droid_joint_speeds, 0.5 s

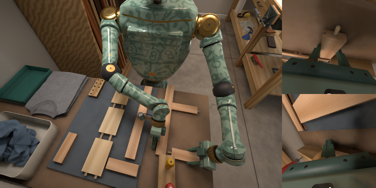R joints 79 -9 -108 65 61 -81 29, 562 91 819, 62 -1 -79, -79 1 -62, 0. L joints 51 28 -23 54 105 -110 -53, 574 274 819, 1 -56 -83, 100 0 1, 50. Torso joints 315. Base. Camera 791 106 1569, -57 -17 -80, -24 97 -3

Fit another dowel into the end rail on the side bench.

[-0.01, -0.03, 0.01, -0.04, 0.00, 0.01, -0.02, 1.00, -0.01, -0.02, -0.01, 0.04, -0.01, 0.02, 0.04, 0.64, 0.000, 0.000, 0.000, 0.000]
